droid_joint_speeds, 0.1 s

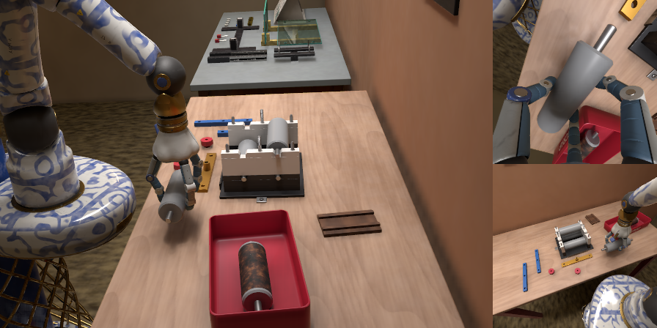R joints 42 12 52 129 -14 44 -1, 392 33 76, 1 0 -100, 94 34 1, 64, tips 0 -40 150, 35 19 147, -36 19 147. Torso joints 467. Base. Camera 934 -811 627, -38 81 -44, 92 39 -6

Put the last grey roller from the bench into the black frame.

[-0.06, -0.34, 0.15, -0.42, 0.40, 0.61, -0.08, 0.65, 0.000, 0.000, 0.000, 0.000, 0.000, 0.000, 0.000, 0.000, 0.000, 0.000, 0.000, 0.000, 0.00]
